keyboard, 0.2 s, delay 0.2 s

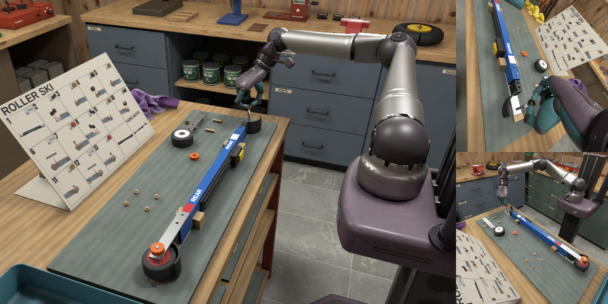R 71 583 1144, 0 100 0, -88 0 -47, 5, tips 19 32 107, 18 60 108, 6 45 63, -10 43 56, -22 41 51. Base. Camera 676, 0 55 83, 100 -1 0

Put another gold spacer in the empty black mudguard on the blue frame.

> f8 s1 x5 thumb -1 -1 0
